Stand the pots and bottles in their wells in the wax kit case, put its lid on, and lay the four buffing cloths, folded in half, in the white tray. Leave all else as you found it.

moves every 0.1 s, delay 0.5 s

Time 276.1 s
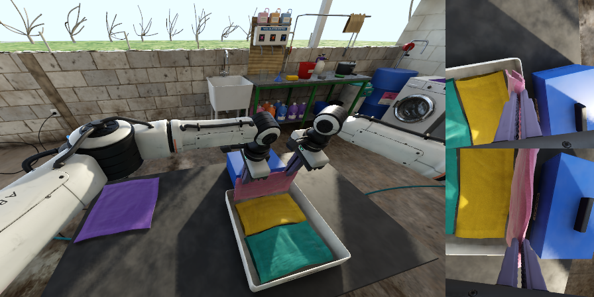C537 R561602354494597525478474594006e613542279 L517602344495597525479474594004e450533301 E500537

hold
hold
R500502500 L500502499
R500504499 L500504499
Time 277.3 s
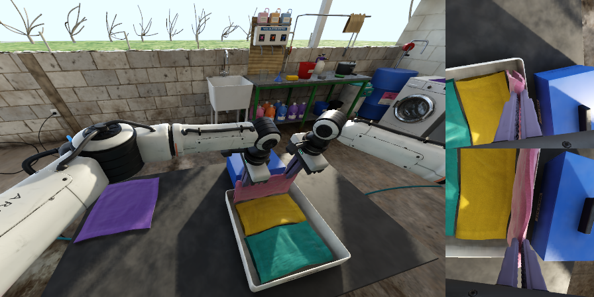C537 R562606352495597525478474594006e614543278 L518606342494597525478474594004e451535301 E500537

R502510490502500500500 L503510489502500501500
R502510490502500501500 L502510489502500500500
R502511489502500501500 L502510490502500500500e503501500
R503510490502500500500 L502510490502500501500
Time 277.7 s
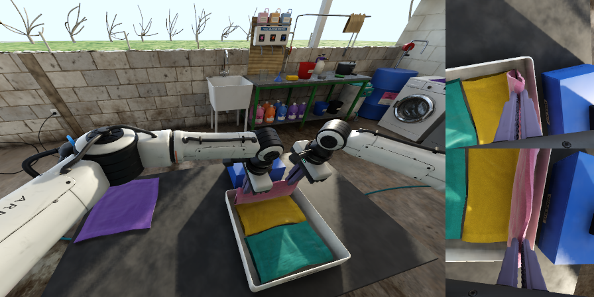C537 R563610347494596526479473594006e618544274 L519610337494596527479473594004e450536301 E500537

R503510490502500500500 L503510489502500501500
R503510490502500501500e507499488 L503510490502500500500
R502511489502500501500e506498489 L502511490502500500500
R502510490502500500500 L502510490502500500500
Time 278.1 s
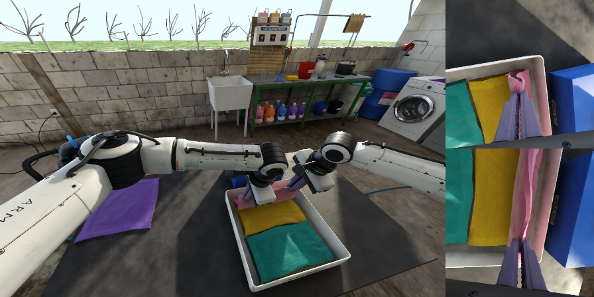C537 R564614342493595530479470593006e621546269 L520614332493595529479470593004e451537301 E500537

R502510490 L502511489502500501500
R503510489501500500500 L502510489
R503510489 L503510489501500500500
R503510489501500501500 L502510490501500500500
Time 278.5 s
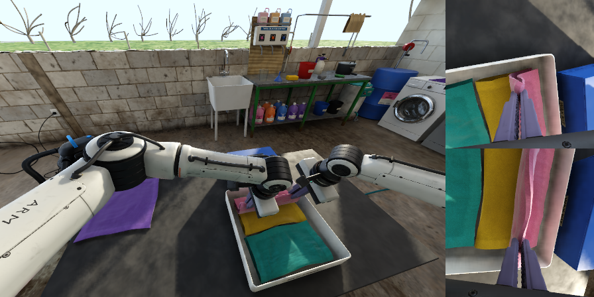C537 R565619338492594533479467592006e624547264 L521619328493594532479467592004e453539301 E500537

R502510490501500501500 L502510490501500501500
R502510490501500500500 L502509490
R502509491 L502508491501500500500
R502507492501500500500 L502508492
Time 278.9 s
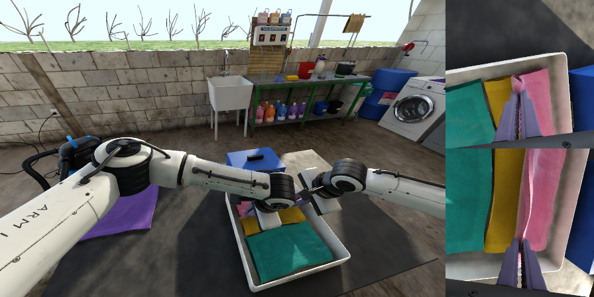C537 R566624333493594534479465591006e626548260 L522624323492594534479465591004e455542300 E500537

R502506494 L502506494501500500500
R501504496 L501504496
L500502498
hold
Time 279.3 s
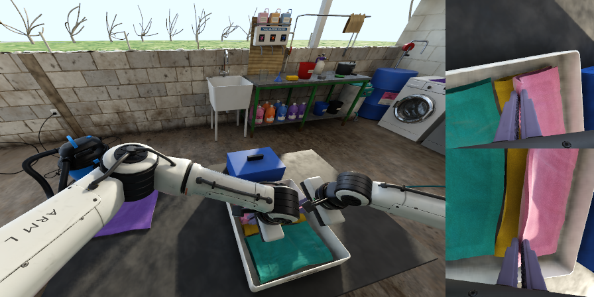C537 R567628329492593536479463591006e627548257 L523628319492593536479463591004e457544299 E500537

hold
R501500498500500500504 L500499498500500500510
R501499496500500500516 L501499496500500500518
R501499495 L501499496
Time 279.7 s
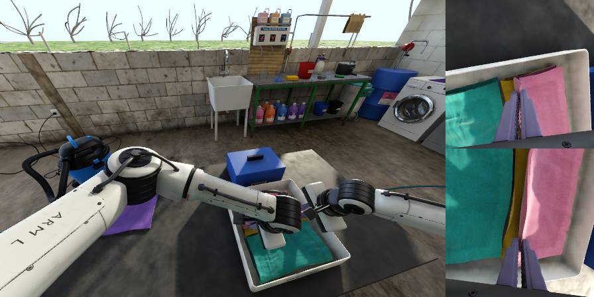C537 R567630327492593536479463591006e628549255 L524630317492593536479463590004e458546299 E500537

R501499496500500500524 L501498496500500500514
R501498496 L501498496
R501497497 L501497497
R500497498 L501497497
R500496498 L500496498
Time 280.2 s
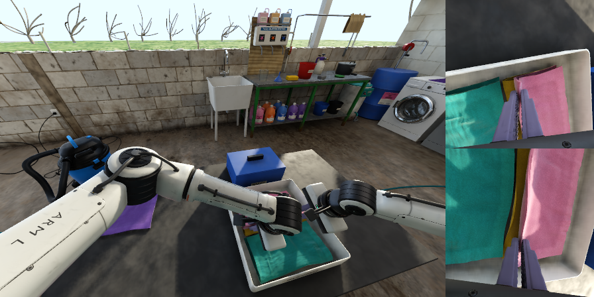C537 R568630326492593536479463591009e629548254 L524630316492593536479463590022e458546299 E500537

R501493498499500500500 L500493498499500500500
R501489499497500499504 L500489498497500499504
R500485498494500499500 L501485498494500499500
R499481498492500498507 L500482498492500498506
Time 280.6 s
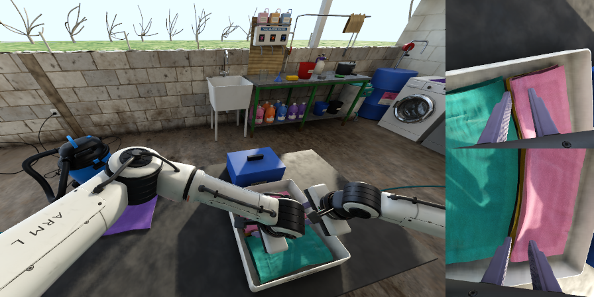C537 R568629324492593536479463591030e629548253 L524629314492593536479463590030e458545299 E500537

R496478498490500498500 L496479498490500498500
R491477499489500497500 L490477499489500498500
R484479500488500497500 L485478501488500497500
R481481501488500497500 L481481502488500497503
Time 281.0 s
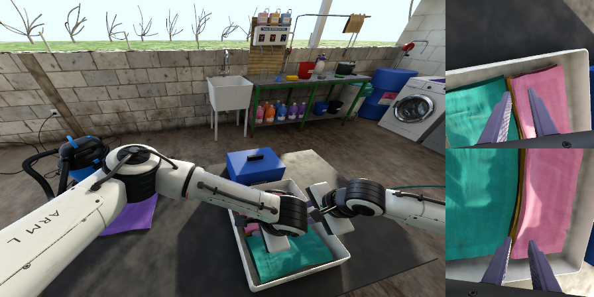C537 R568625324492594533479466592030e629546254 L524625313493594533479466592030e456543299 E500537

R482484502489500497500 L481484502489500498500
R484487502491500498503 L484487502491500498500
R488490502493500499500 L489490502493499499500
R491493501495500499500 L492494501495500500500
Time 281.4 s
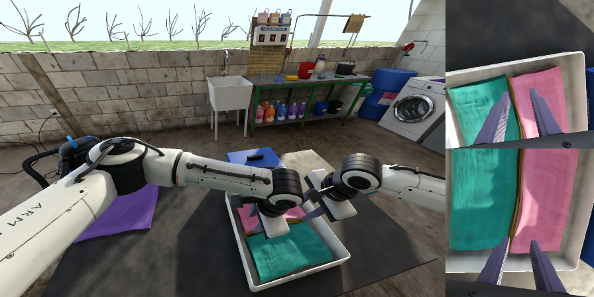C537 R565615323496598519478481596037e624545264 L522615313496598519478481596036e448540301 E500537

R496497500 L496497500498500500500
hold
L500500500500500500500
R500500501
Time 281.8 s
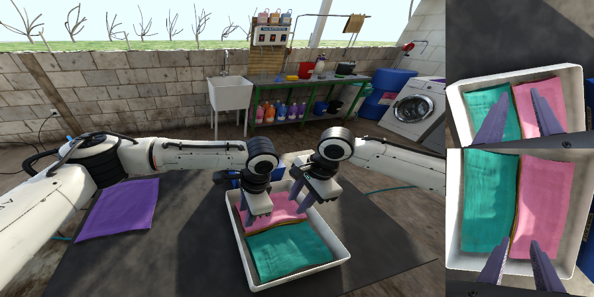C537 R558609323499600503478497597037e616544275 L514609313500600503478497597039e439539302 E500537

hold
hold
hold
B500500504
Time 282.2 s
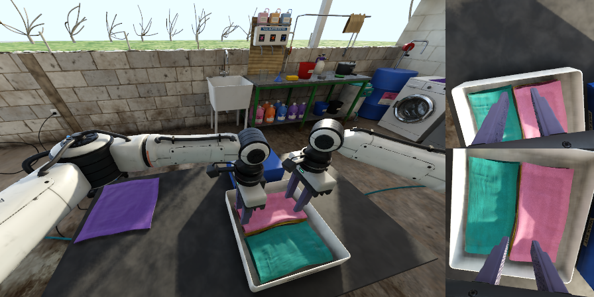C537 R556607324500600500478500597040e615544277 L513607314500600500478500597039e438539302 E500537

B500500513
B500500527
R499500500 B500500541
B500500553
R499500500 L499500500 B500500563
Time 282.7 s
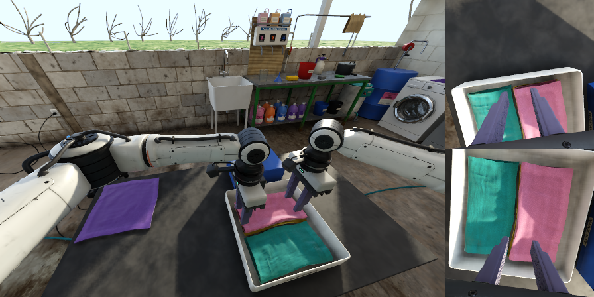C537 R556607324500600500478500597040e615544277 L513607314500600500478500597039e438539302 E500537

R499500500e500496501 L499500500 B500500569
R499500500500499500500 B500500571
L499499500 B500500571
R500500500 B500500569
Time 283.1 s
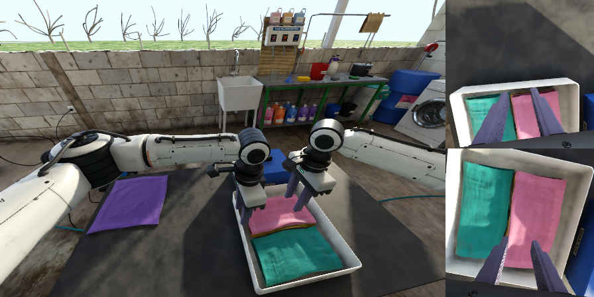C537 R556607324500600500478500597040e613544280 L512607314500600500478500597039e436539301 E500537

L500500500 B500500563
B500500553
B500500542
R501500499 B500500529
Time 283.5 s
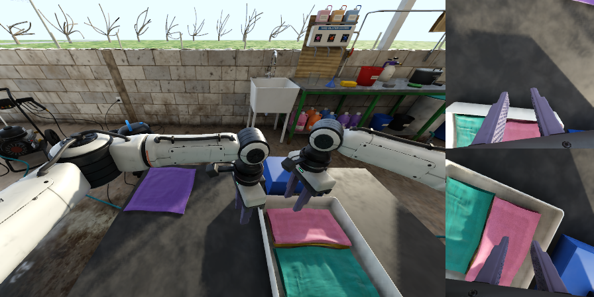C537 R556607324500600500477500597040e613543280 L512607314500600500478500597039e435539300 E500537

L501500499 B500500515
R502500499500501500500 L502500499e501497500
Le501497500
hold
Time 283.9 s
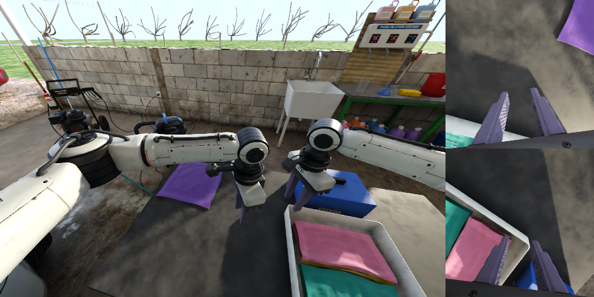C537 R556607324500600500477500597040e614543279 L512607314500600500478500597039e437539301 E500537

hold
R499500500 L499500501
R496500501500502500500 L495500503500501500500
R491501502500503500500 L490501507500503500500
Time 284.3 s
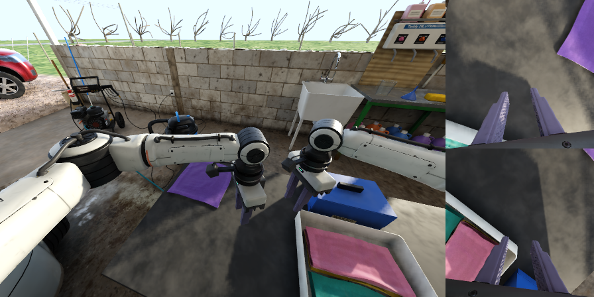C537 R556607324500600500478500597040e615543277 L513607313500600500478500597039e438539302 E500537

R485502504500505500500 L484502512500505500500
R481502505500507500500 L479502516500507500500
R476503506500509500500 L474503519500509500500
R472503507501510500500 L471503522500510500500
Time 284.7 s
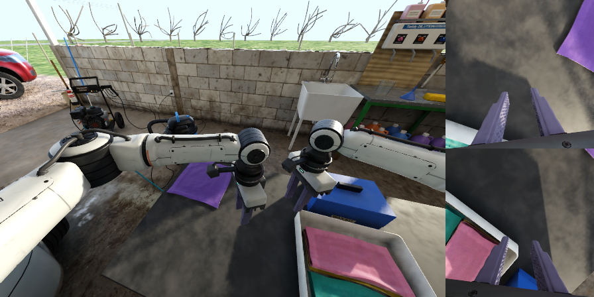C537 R556607324500600500478500598040e615543277 L512607314500600500478500598039e437539302 E500537

R470504507501510500500 L469503524500510500500
R470504507500510500500 L469504524500510500500
R470505509500509500500 L470505523500510500500
R469505511500508500500 L470506523500509500500e482499496
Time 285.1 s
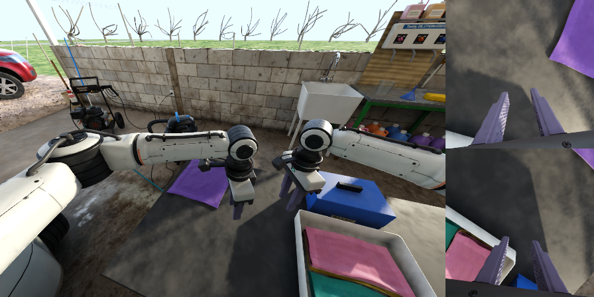C537 R549608325500600500487500599040e609544283 L504608319500600500487500599039e430539302 E500537

R469507512500507501500 L470507523501507500500e483498496
R469508513501506501500 L470508522501506501500
R469509513501506500500e469502513 L470508522500505501500
R469508514500506500500e468500512 L470509523500505500500
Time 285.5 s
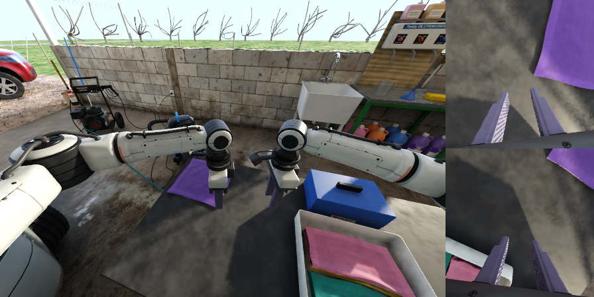C537 R536610329500600500502500600040e598546290 L491610330500600500502500600039e421540300 E500537

R468508514500505500500 L470510523500505500500
R468509514501505500500 L469510522500506500500
R469509514501506501500 L470508522501506500500
R469509514501506501500 L471508522501505500500
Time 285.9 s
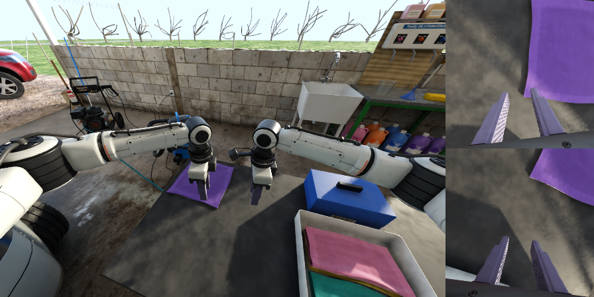C537 R522613334500600500513500599040e585548297 L478613340500600500513500599039e414540299 E500537

R469509514501505500500 L472510522500505500500
R469511513500505500500 L472512521500505500500
R472517512500504500500 L474516519501505500500
R477522511501504500500 L478521517501504501500
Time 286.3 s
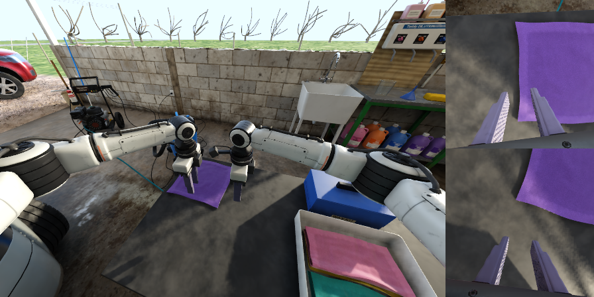C537 R508617340501600500521500598040e570549300 L464617349500600499522501598039e411542297 E500537

R484524508 L486524512
R491523505501501501500 L492523507501501500500
R496520503 L496519503501501500500
R499514502 L499514501
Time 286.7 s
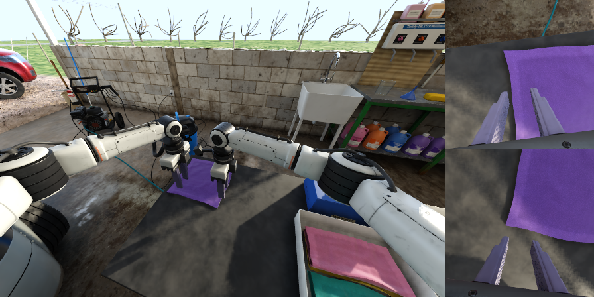C537 R493623346500600499530501595040e552551301 L450623360501600499530500595039e411545297 E500537

R500508500 L500508500
hold
L500500501
Le501496501
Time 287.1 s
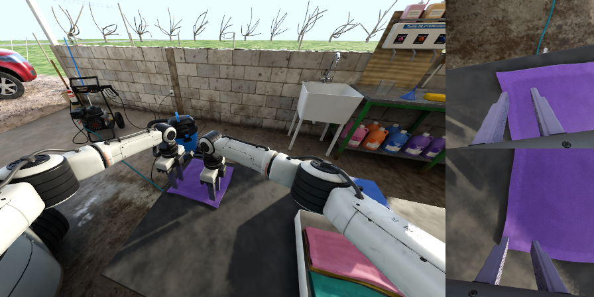C537 R489632349500600499532501595040e543555298 L446632363500600500532500595039e414550297 E500537

hold
hold
L500501499
R500503500 L500504500
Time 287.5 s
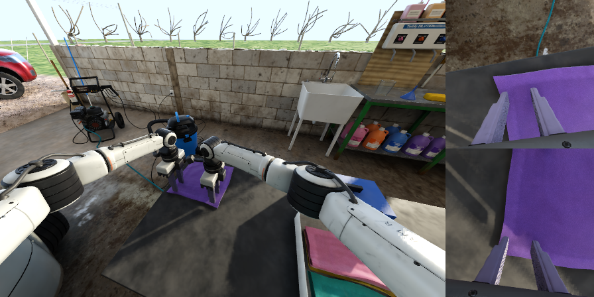C537 R488635349500600500532500595040e543556298 L446635363500600500532500595039e415551297 E500537

R500505501 L500507501
R500505501 L500507500
L500504500
R500501500 L500502500
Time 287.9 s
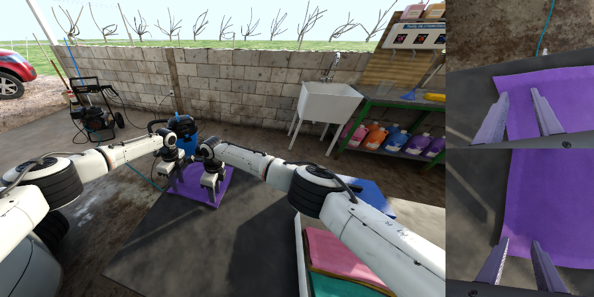C537 R488635349500600500532500595040e543556298 L446635364500600500532500595039e415550297 E500537

L500502500
R500501500
R500501500
R500501500
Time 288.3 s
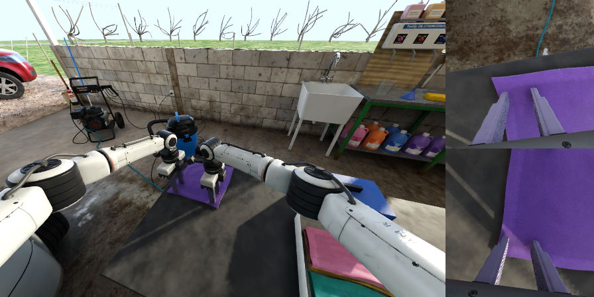C537 R488637349500600500532500595040e542557298 L446637364500600500532500595039e416552297 E500537

R500501500
R499501498 L499502498
R498501496 L499502495
R498501493 L497502491
R497501489500500500497 L496502488
R495501485 L494502484
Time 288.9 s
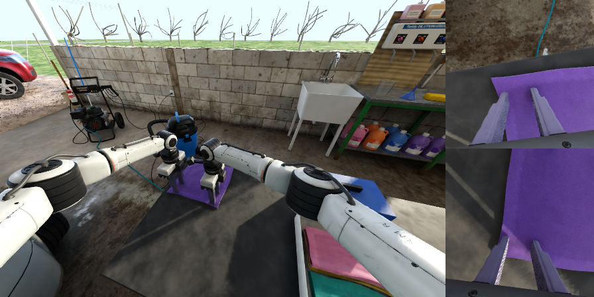C537 R488637349500600500532500595040e542557298 L446637364500600500532500595039e416552297 E500537

R494501482 L493502480
R493501480499500500509 L492502478
R493501478 L492502477
R493501477 L492503475
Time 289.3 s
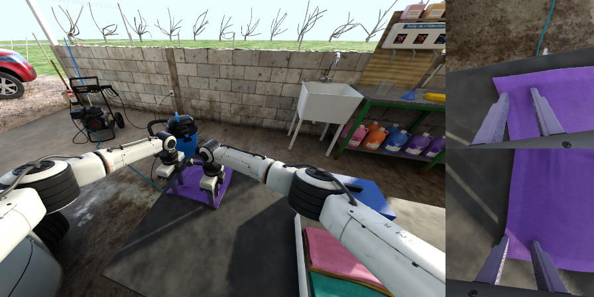C537 R487637346500600500532500595040e544558298 L445637361500600501532499595039e411551296 E500537

R493501476 L491503473
R492501475 L491502473
R492501475 L491502473
R493502476 L491503473
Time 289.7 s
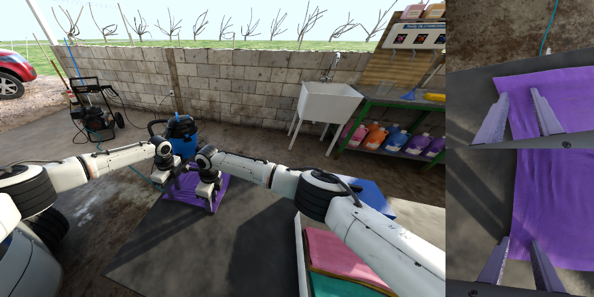C537 R485638338500600500532500595038e548560298 L442637353500600501532499595039e402551292 E500537

R493502476 L491503474
R493501477 L492502475
R493501479 L492503477
R494501483 L493503481
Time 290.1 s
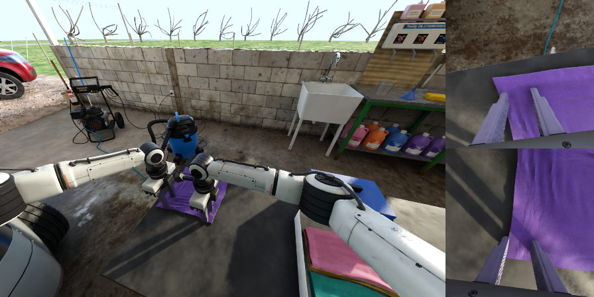C537 R481638327500600500532500595039e550562297 L439637342500600501532499595039e392551286 E500537

R495501486 L494503484
R496501490 L495503487
R497501493 L497503491
L498503494
